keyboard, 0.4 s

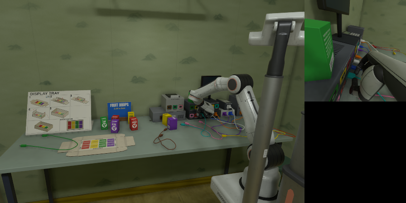R 432 540 1450, -4 90 44, 98 -4 18, 5, tips 23 47 154, 26 82 157, 9 64 89, -14 61 79, -32 60 72. Base. Camera 1391, 0 27 96, 100 -1 0

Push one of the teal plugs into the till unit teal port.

> a2 r1 w7 e1 x5
